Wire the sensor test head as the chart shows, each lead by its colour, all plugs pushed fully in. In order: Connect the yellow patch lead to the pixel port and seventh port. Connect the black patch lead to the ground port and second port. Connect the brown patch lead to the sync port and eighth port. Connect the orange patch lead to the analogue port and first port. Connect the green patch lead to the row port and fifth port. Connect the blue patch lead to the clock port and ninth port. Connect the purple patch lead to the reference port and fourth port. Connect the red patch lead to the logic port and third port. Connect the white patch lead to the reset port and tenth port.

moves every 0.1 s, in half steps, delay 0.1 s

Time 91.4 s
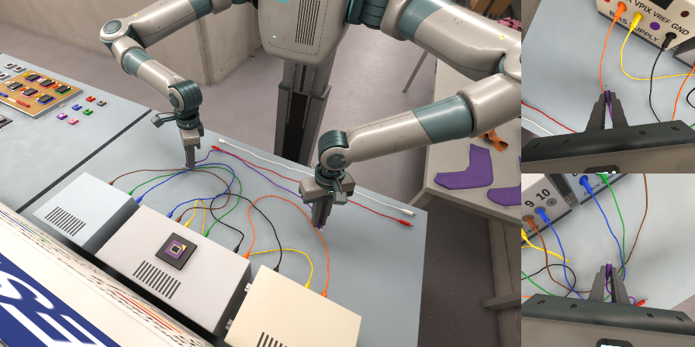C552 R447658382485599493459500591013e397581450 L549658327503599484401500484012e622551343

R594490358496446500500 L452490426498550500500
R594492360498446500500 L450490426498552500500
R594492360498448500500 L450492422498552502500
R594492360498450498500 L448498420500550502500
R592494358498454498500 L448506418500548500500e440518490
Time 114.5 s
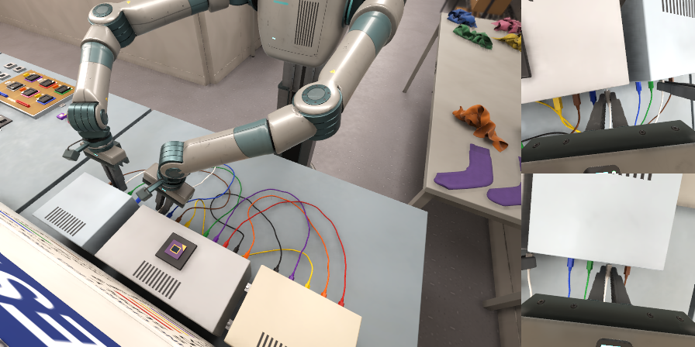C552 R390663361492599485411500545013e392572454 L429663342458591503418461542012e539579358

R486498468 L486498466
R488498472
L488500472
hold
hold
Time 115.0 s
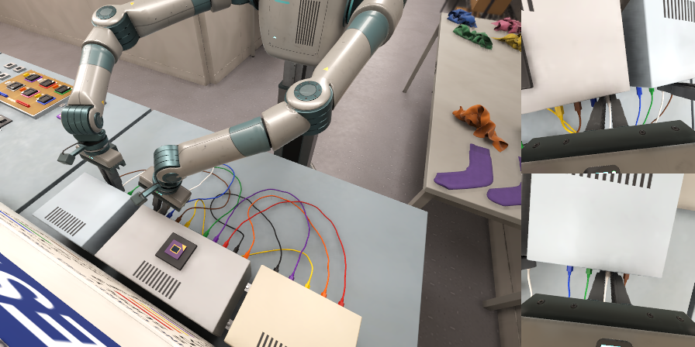C552 R389663359493599486411500545013e395573450 L428663339460591504418462542012e534580361

hold
hold
R498498490 L498500490
R502498500496500502510 L502500500496498504510
R502498502496500502507 L504500502496498504507
hold
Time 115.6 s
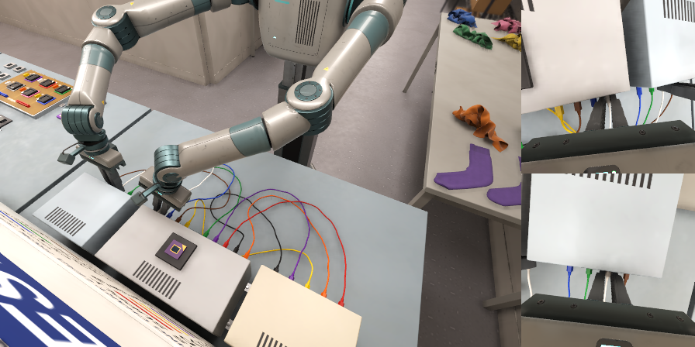C552 R389663359492599485411500545023e395573450 L428663339459591503418461542020e535580361

hold
R506496506 L508488508
R508484510 L518472510
R510470514 L534454510498500498500
R516452522 L566440514498500496500
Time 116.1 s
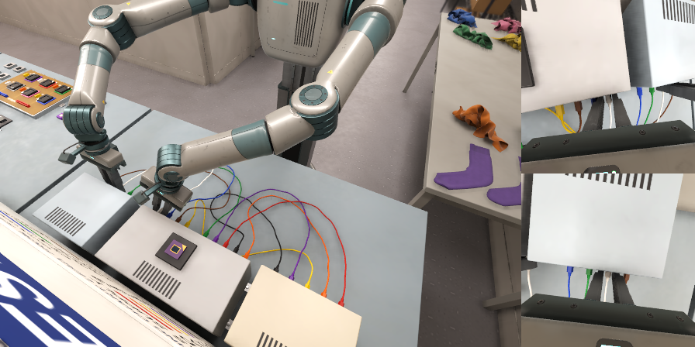C552 R389663359492599485411500545020e393572452 L429662339458591502418461542019e538579358

R524440530e484466522 L598434518496502492500
R538436544e478460536 L630440520496500490500
R552440558 L648446520496500488500
R564446568 L658456520496500488500
R570450572 L662456520494500486500e618442460
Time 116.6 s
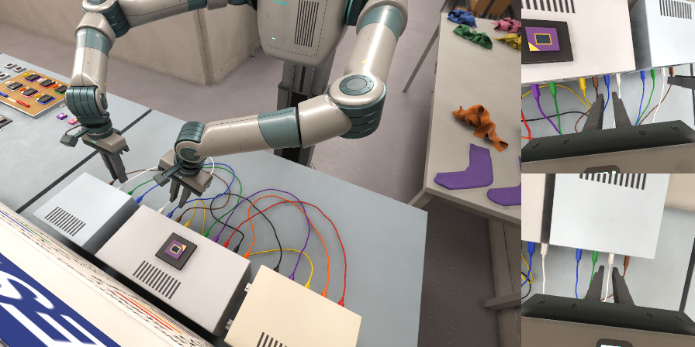C552 R394653366492598484411500545020e389565459 L447651343462593499416466543019e556567347

R572454574 L662460520494502484500e616438468
R574456574 L662460520494500484500
R576454574 L662460520494500482500
R576454574502500498540e490476532 L664458520494500482540
R576454574502500498540 L664460518494500482540
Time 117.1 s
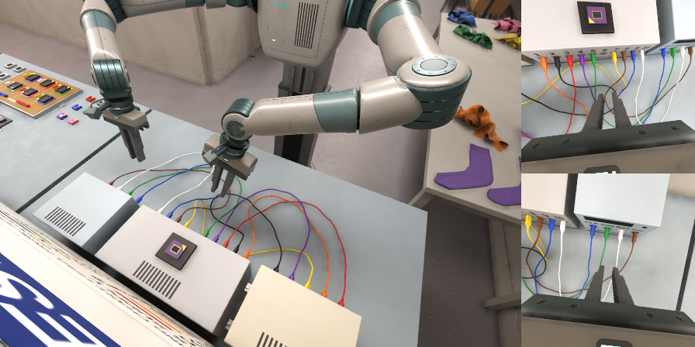C552 R408643380492598484411500545020e385561470 L479643346471596494413476544019e581555340

R576454574500500500540 L664460518494500484540
R574456574500500500540 L664462518494500484540
R574456574500500500540 L662460518492500484540
R574456574502500498528 L660460518494500484531
R572456572 L660460520494500484500
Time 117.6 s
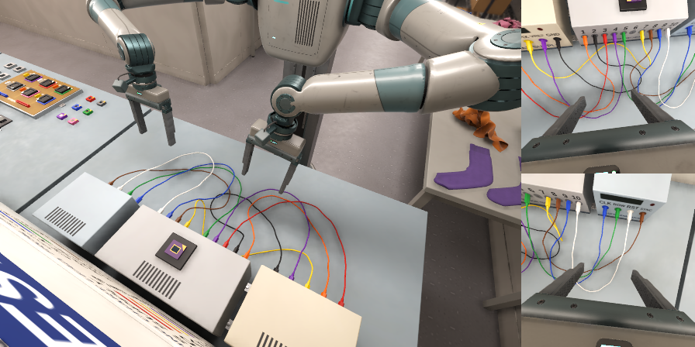C552 R423634395492598484411500545114e383556477 L512634350481598489412488545107e605545340

R566460566 L658460518494500484500
R558464560e500480502 L650464518496500486500e618474536
R548472548 L628468514496500488500
R538478538 L602474512
R524486524 L564484508
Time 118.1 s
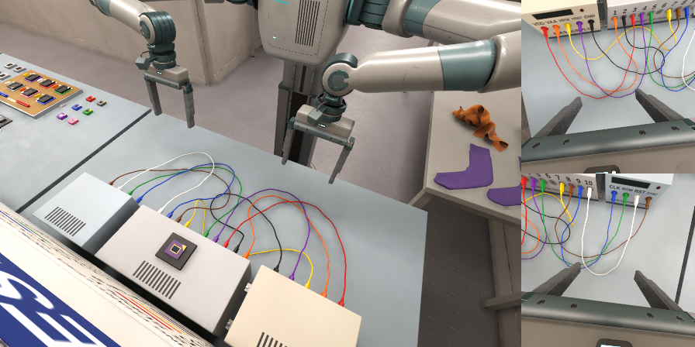C552 R436627408492598484411500545128e382553480 L542627353489598485411497545127e630539346

L534492504500500496500
hold
R500498502500500500500 L502498502
hold
hold
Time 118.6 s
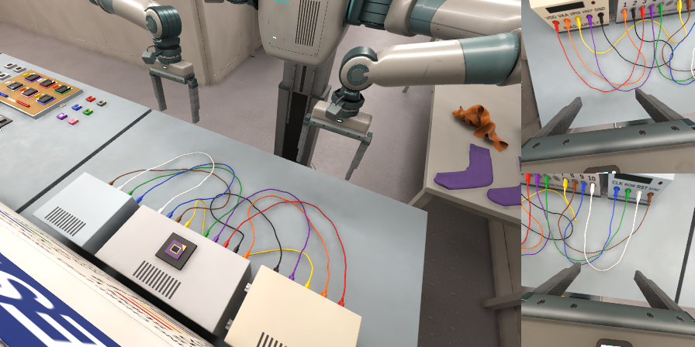C552 R438625411492599485411500545128e382552480 L550625354492598485411500545127e637539349

hold
hold
R500498504 L500498504
hold
hold
hold
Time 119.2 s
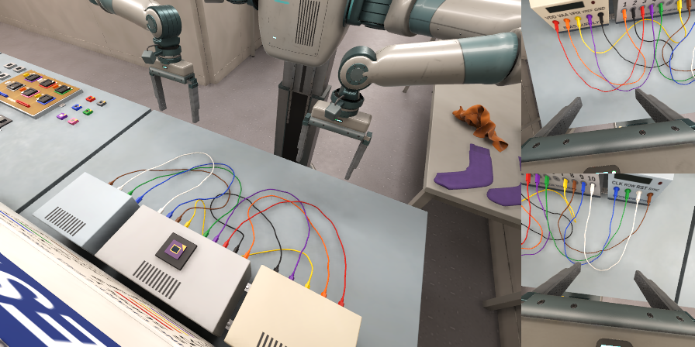C552 R438625411492599485411500545128e382552480 L550625354492599485411500545127e636539349

hold
hold
hold
hold
hold
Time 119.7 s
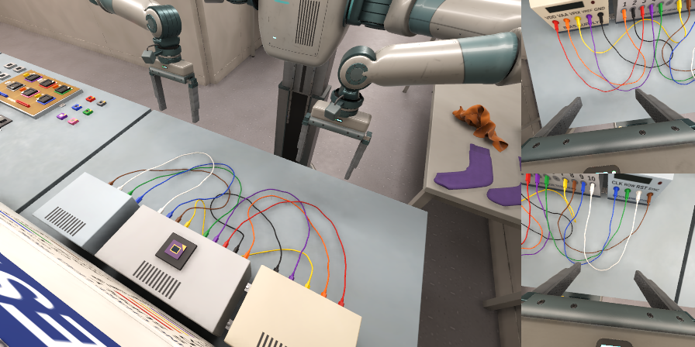C552 R438625411492599485411500545128e382552480 L550625354492599485411500545127e636539349

hold
hold
hold
hold
hold
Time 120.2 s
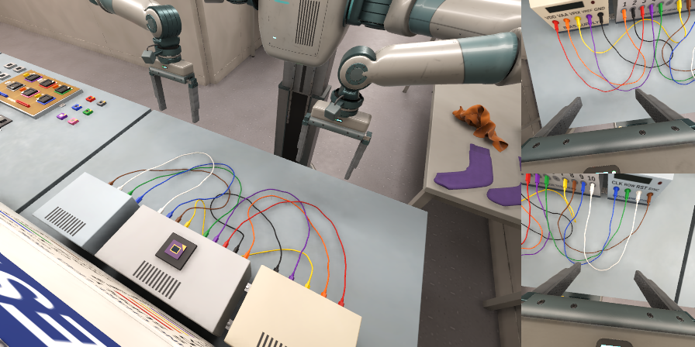C552 R438625411492599485411500545128e382552480 L550625354492599485411500545127e636539349

done
